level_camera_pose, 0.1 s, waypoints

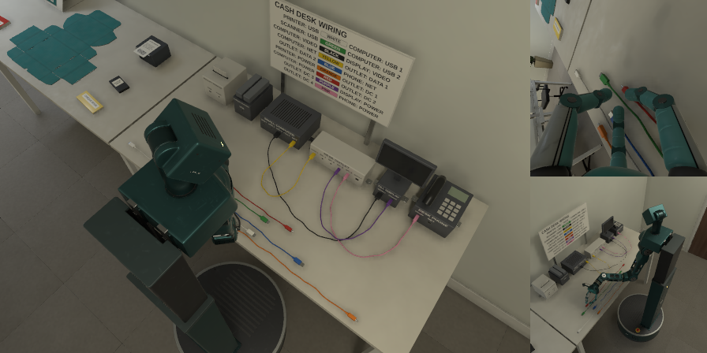R -376 1244 915, -59 67 44, 54 74 -41, 24, tips 0 -20 152, 17 10 153, -18 10 152. Base. Camera 1292, -2 85 53, 100 3 0
R406811479441567544554574459024t500500500i500500500m500500500 B500500500

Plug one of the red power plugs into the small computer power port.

R404818481441567545553574460023t500501500i499499500m501499500
